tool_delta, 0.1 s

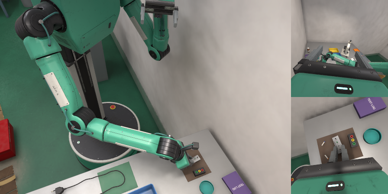R 200 931 432, 57 81 14, 23 1 -97, 13. L 50 427 735, -5 15 -99, -100 -9 4, 110. Camera 969, 0 76 66, 100 0 0

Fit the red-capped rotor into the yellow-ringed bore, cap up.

R500500500500500500487 L500500500
